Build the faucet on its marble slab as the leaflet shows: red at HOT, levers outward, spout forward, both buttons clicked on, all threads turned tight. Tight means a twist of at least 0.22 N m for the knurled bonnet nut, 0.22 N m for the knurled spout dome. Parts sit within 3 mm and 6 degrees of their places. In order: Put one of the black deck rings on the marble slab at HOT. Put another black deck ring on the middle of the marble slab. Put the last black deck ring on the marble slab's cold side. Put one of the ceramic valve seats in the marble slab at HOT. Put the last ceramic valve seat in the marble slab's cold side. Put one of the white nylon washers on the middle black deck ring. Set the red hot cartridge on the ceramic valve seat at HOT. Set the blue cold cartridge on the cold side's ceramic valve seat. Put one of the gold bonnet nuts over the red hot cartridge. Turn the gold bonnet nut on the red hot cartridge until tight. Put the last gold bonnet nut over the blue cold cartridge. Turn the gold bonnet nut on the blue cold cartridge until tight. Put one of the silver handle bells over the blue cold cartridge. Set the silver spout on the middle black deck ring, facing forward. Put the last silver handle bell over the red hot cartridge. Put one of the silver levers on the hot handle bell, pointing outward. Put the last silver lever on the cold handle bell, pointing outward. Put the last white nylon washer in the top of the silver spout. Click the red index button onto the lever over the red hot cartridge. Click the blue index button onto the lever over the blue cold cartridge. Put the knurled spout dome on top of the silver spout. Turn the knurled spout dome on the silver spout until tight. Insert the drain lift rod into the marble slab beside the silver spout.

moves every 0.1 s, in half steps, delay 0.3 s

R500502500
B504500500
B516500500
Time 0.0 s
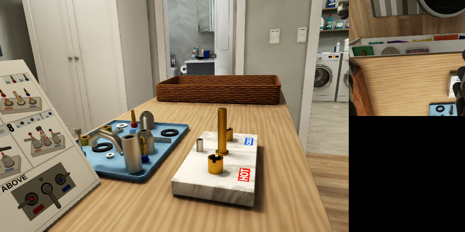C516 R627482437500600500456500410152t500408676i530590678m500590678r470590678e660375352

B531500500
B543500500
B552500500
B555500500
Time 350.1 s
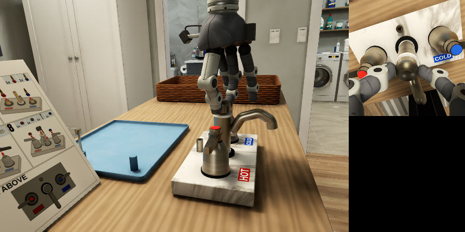C516 R525530378501600500571500571030t500473676i530595676m500525678r470594676e599394353

hold
hold
hold
Rt500509497m500487496
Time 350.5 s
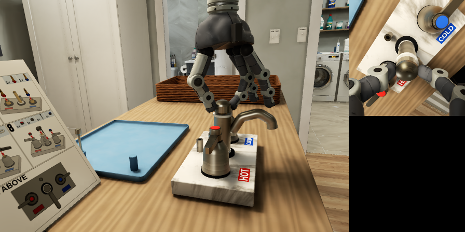C516 R525530378500600499597500524030t500472676i530595676m500525678r470594676e598394352

Rt500499500m500499500
Rt500499500m500501500
Rt500498500m500503500
Rt500497500m500504500
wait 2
R502500500i500507497r500507497
R502498500500478502500i500517491r500516491
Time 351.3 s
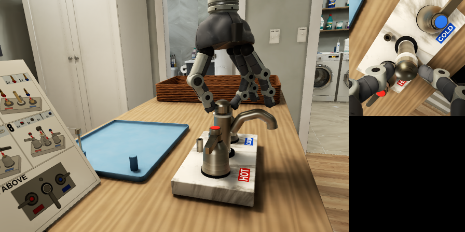C516 R525530378500600500597500525036t500469676i530595676m500528678r470594676e598394352

R502498500500438500500i500521487r500517491
R502496500500412500500i500517488r500516490
R502496500500404500500i500513490r500514490
R502494500500402500500i500508493m500501500r500511491
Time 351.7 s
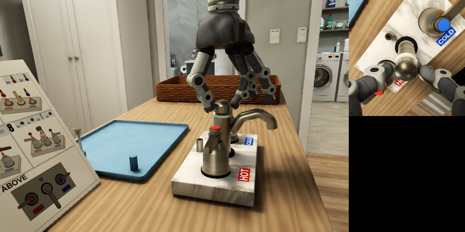C516 R525529378500600500592500538040t500467676i530607671m500530678r470605671e599394352

R502494500500404500500i500505496r500508494
R502496498500404500500i500502498
R502500498500404500500i500504496r500502498e477508532
R502500498500402500500
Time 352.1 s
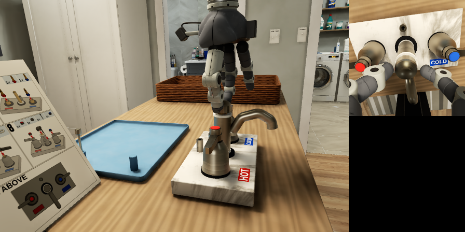C516 R525528379500600500542500591040t500467676i530622660m500531678r470621660e599394352

R504500499500404500500
R504500497500404500500i500503497
R502500498500404500500
R502500500500404500500
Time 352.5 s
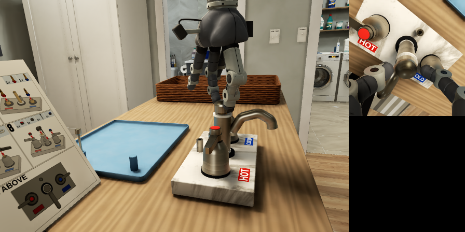C516 R525528379500600500468500595041t500467676i530622660m500531678r470624657e600393354

R502500500500404500500i500503497
R504500497500404500500
R504500497500402500500
R504500497500402498500i500503497
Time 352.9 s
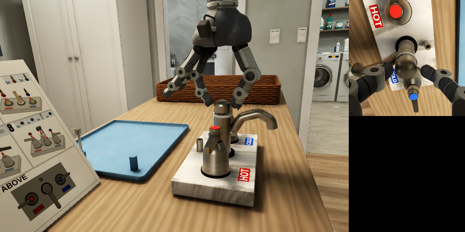C516 R524528378500600501408500538041t500467676i530621661m500531678r470624657e601393355

R504500497500404498500e479512544
R504502499500404500500i500503497
R504506499500404500500i500503497
R504508497500404500500i500503497
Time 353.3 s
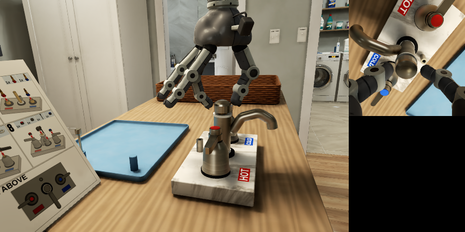C516 R525528378500600501404501473041t500467676i530619662m500531678r470624657e601394355

R504508497500404500500i500503497
R504504499500428500500
R504500499500466500500
hold
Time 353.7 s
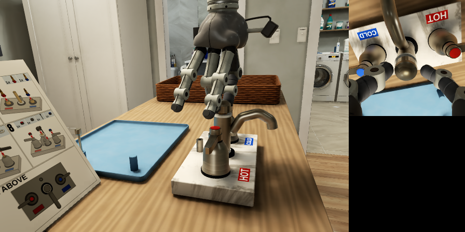C516 R525529378500600501449501414041t500467676i530617664m500531678r470624657e601394359

hold
hold
hold
hold
hold
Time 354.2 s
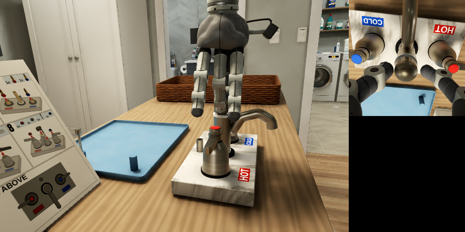C516 R525530378500600501471501404041t500467676i530616665m500531678r470624657e601394360

R504498499
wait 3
Rt500506500i500509492m500495500
hold
Rt500506500m500495500
Rt500500499m500495500
Rt500505498m500494498r500499501
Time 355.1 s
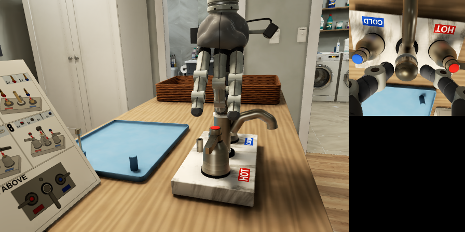C516 R525530378500600501471501404034t500470676i530619662m500528678r470624657e601394360

Rt500512496i500501499m500485495r500495504
Rt500518494i500497502m500476491r500493506
Rt500519493i500494505m500475490r500492506
R504498497498522502500t500519494i500494504m500474490r500492506
R504498497498562502500i500496503r500492506
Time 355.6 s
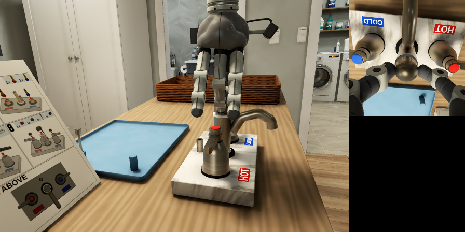C516 R525530378500600501471501404031t500472676i530619662m500526678r470622659e601394360

R504498497500590500500t500518494i500497502r500492505
R502498498500596500500i500495503r500492505
R502498498500596500500i500497502r500492505
R502498498500598500500i500496502r500492505
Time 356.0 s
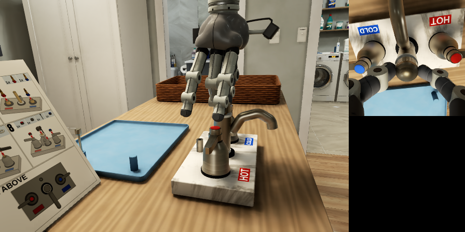C516 R525530378500600500442500419030t500472676i530611668m500525678r470612666e601394359

R502498498500598500500i500496502r500492504
R502498500500596502500r500491504
R502500500500596502500i500495502
R502498500500596502500i500495502
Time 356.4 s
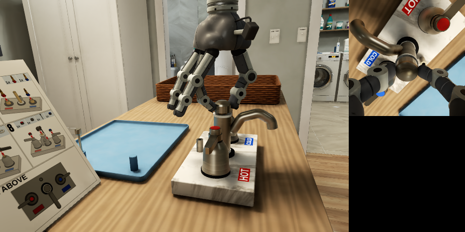C516 R525530378501600500402501481030t500472676i530606671m500525678r470602672e600394357

R502498500500596500500i500495502
R502500500500596500500i500494502r500499501
R502500500500596502500
R504498501500598502500
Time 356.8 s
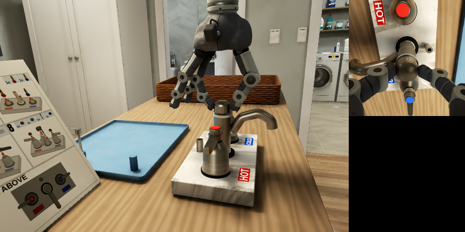C516 R525530378500600500415500553030t500472676i530599674m500525678r470595676e599394355

R504498501500598500500
R504500499500596500500e474508523
R504500499500596502500
R504498501500598502500
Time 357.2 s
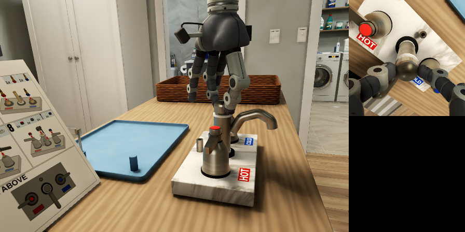C516 R525530378501600500476500597030t500472676i530594676m500525678r470594676e599394354

R504498499500596500500
R504500499500596500500
R506500499500596500500
R506498499500596500500
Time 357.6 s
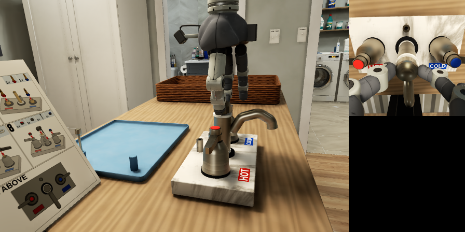C516 R525530378500600500557500582030t500472676i530594676m500525678r470594676e598394353

R506498499500574500500
R506500499500534500500
R506500499500508500500
hold
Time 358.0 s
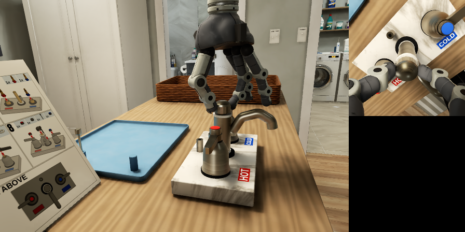C516 R525530378500600500594500533030t500472676i530594676m500525678r470594676e598394352

hold
Rt500509498m500487496
Rt500501500m500499500
Rt500499500m500501500
R504500499t500498500m500503500
Rt500497499m500504499
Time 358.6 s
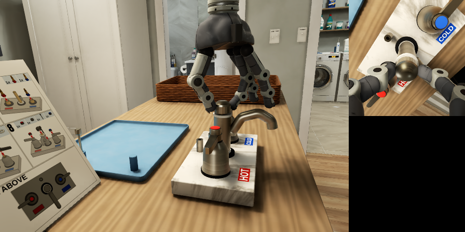C516 R525530378500600500597500524031t500472676i530594676m500525678r470594676e598394352

Ri500502499m500503500r500502499
Rt500498499i500504498r500504498
Rt500499500i500507497r500507497
R504498497500478500500i500514493m500501500r500515492
R502496498500438500500i500520488r500516490
